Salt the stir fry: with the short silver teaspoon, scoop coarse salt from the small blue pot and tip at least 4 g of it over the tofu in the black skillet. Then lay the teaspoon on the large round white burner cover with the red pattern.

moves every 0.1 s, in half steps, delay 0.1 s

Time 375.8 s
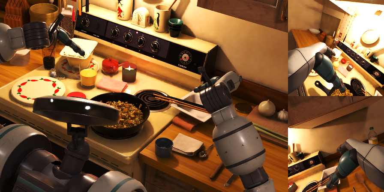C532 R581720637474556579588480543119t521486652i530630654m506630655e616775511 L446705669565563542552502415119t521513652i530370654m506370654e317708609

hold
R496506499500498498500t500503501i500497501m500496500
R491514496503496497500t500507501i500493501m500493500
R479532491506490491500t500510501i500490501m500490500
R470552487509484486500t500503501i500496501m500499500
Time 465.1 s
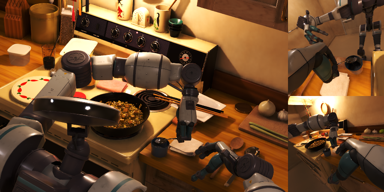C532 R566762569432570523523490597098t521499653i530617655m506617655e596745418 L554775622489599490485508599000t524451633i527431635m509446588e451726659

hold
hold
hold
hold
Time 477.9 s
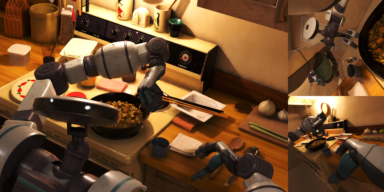C532 R566762569432570523523490597098t521499653i530617655m506617655e596745418 L532752630533578448565521573000t525451633i527431636m509446588e430743667

L544514434506534512500e603490478
L544520430505530507500e596498476
L544528430503524505500e585504476
L540542441503518505500e564514480
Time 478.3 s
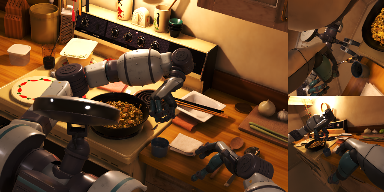C532 R566762568432570523523490597098t521499653i530617655m506617655e596745418 L540756616516582445578524558000t525451633i527431636m509446588e450743662

L532552456503512503500e547504484
L518560473503506503500e520510492
L507558487e509518498
L501554496e500526502
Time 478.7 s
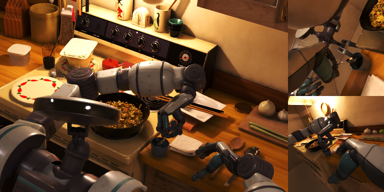C532 R566762568432570523523490597098t521499653i530617655m506617655e596745418 L545768609511583446581524554000t525451633i527431636m509446588e457746660

L500544500502500500500e498520502
L500532502503500503500e500510500
L500522502507500506500
L497516503511498507500
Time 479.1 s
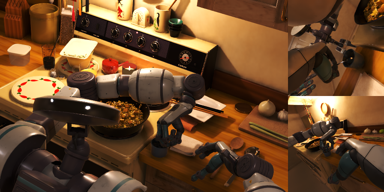C532 R566762569432570523523490597098t521499653i530617655m506617655e596745418 L545775609510584447580525554000t525451633i527431636m509446588e457748660

L497514503514498509500i501504498
L495512505518498512500
L497512505518498512500
L500508502520496513500e510468494
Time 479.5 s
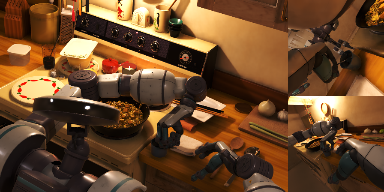C532 R566762569432570523523490597098t521499653i530617655m506617655e596745418 L543778611503591458577524558000t525451633i527431636m509446588e458745659

L503506497522494513500
L507504495522492511500
L511502498516488510500
L513498505505478503500
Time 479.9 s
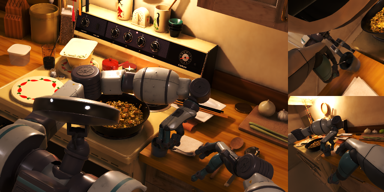C532 R566762568432570523523490597098t521499653i530617655m506617655e596745418 L544779610498595470573522565000t525451633i527431636m509446588e461740657

L514496511497468495500
L511492517492464490500
L509492516489464487500
L507494514487468487500
